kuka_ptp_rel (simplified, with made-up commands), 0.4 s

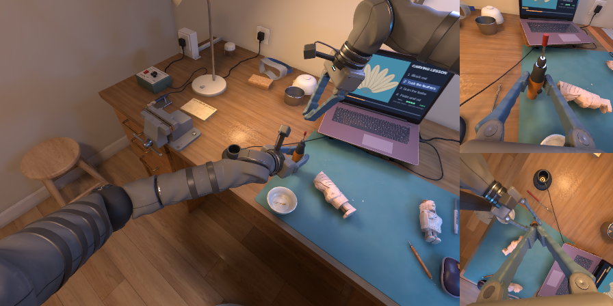R joints 96 41 -93 87 -105 95 -81, 595 -173 253, 2 26 -96, 99 13 6, 0. L joints 46 11 -73 91 25 -49 -127, 590 -177 89, 61 -62 -49, -71 -71 0, 31. Camera 97 6 663, 64 5 -76, 8 -100 0

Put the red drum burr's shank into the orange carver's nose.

R: PTP_REL {A1 1.97, A2 -4.48, A3 -6.02, A4 -0.41, A5 -4.96, A6 3.05, A7 -5.05}
L: PTP_REL {A1 -0.05, A2 -0.03, A3 -0.09, A4 -0.26, A5 -0.18, A6 0.30, A7 -0.03}
L: GRIP(0.4)
